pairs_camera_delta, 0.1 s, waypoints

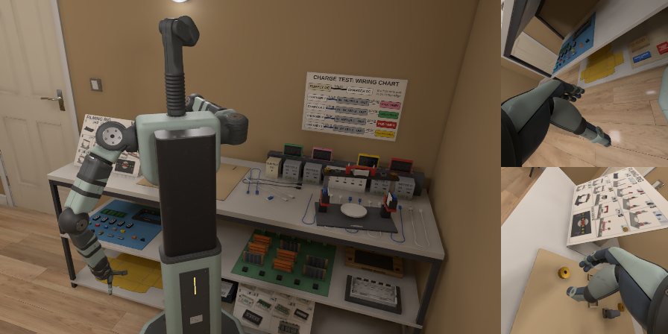R -503 3 1839, -4 92 40, -66 -32 68, 41, tips 12 13 104, 19 66 105, 6 67 105, -8 34 55. L -601 504 1522, -2 91 42, 34 40 -85, 81, tips 13 10 103, 18 -89 104, 3 -90 105, -11 -90 102. Base. Camera 1620, 3 -92 -40

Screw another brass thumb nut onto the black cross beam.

R: position x=-20 y=+20 z=+15 rotation rx=+0.2 ry=-0.2 rz=+0.2 grip=+1 thumb thumb_x=+0 thumb_y=-1 thumb_z=+0 index index_x=+0 index_y=+0 index_z=+0 middle middle_x=+0 middle_y=+0 middle_z=+0 ring ring_x=+0 ring_y=+0 ring_z=-1 | L: position x=+0 y=+0 z=+0 thumb thumb_x=+0 thumb_y=+0 thumb_z=+0 | base forward=+0 left=-1 turn_left=+0.0
